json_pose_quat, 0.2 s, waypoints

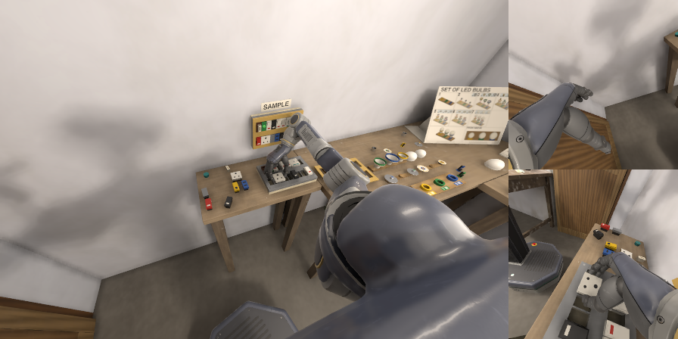R 453 -416 49, -34 10 -93, 28 96 0, 40, tips 15 18 124, 24 74 125, 6 74 125, -10 43 56, -22 41 51. L 390 321 315, 0 0 -100, -100 0 0, 96, tips 15 12 123, 21 -106 124, 4 -106 125, -13 -107 122, -28 -104 102. Base. Head -35 45. Camera 100 -47 586, 58 -40 -70, -57 -82 0
{"right": {"position": [0.453, -0.416, 0.049], "rotation": [0.179, -0.138, -0.974, -0.026], "gripper": 0.040, "thumb": [0.015, 0.018, 0.124], "index": [0.024, 0.074, 0.125], "middle": [0.006, 0.074, 0.125], "ring": [-0.010, 0.043, 0.056], "little": [-0.022, 0.041, 0.051]}, "left": {"position": [0.390, 0.321, 0.315], "rotation": [0.001, 0.707, -0.707, -0.001], "gripper": 0.096, "thumb": [0.015, 0.012, 0.123], "index": [0.021, -0.106, 0.124], "middle": [0.004, -0.106, 0.125], "ring": [-0.013, -0.107, 0.122], "little": [-0.028, -0.104, 0.102]}, "base": [0.000, 0.000, 0.000], "head": [-0.604, 0.778]}

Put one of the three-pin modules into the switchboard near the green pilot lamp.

{"right": {"position": [0.452, -0.417, 0.046], "gripper": 0.042, "thumb": [0.015, 0.017, 0.124], "index": [0.024, 0.075, 0.125], "middle": [0.006, 0.075, 0.125], "ring": [-0.010, 0.042, 0.056], "little": [-0.021, 0.041, 0.051]}}
